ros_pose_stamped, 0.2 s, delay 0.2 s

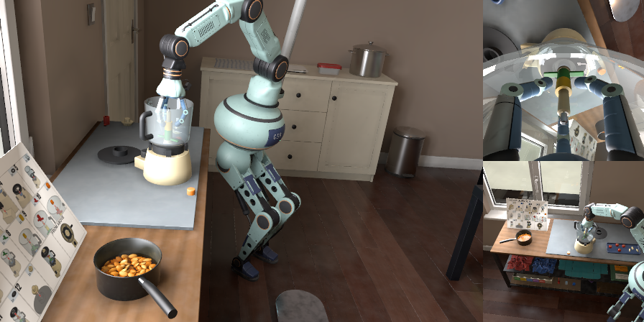R -55 -618 215, 0 -8 -100, 89 -45 4, 40, tips 0 -28 146, 24 15 146, -24 14 146. Base. Camera 931 -1665 694, -50 77 -39, 82 57 9
pose: {position: {x: -0.0548, y: -0.6183, z: 0.2148}, orientation: {x: 0.850, y: 0.526, z: -0.019, w: 0.033}}
gripper: {position: 0.0403}
thumb: {thumb_x: 0.0000, thumb_y: -0.0282, thumb_z: 0.1460}
index: {index_x: 0.0242, index_y: 0.0147, index_z: 0.1461}
middle: {middle_x: -0.0243, middle_y: 0.0137, middle_z: 0.1464}
base: {forward: 0.0000, left: 0.0000, turn_left: 0.000}

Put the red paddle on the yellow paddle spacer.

pose: {position: {x: -0.0560, y: -0.6173, z: 0.2834}, orientation: {x: 0.851, y: 0.524, z: -0.020, w: 0.034}}
gripper: {position: 0.0491}
thumb: {thumb_x: 0.0000, thumb_y: -0.0333, thumb_z: 0.1460}
index: {index_x: 0.0283, index_y: 0.0167, index_z: 0.1461}
middle: {middle_x: -0.0283, middle_y: 0.0168, middle_z: 0.1464}
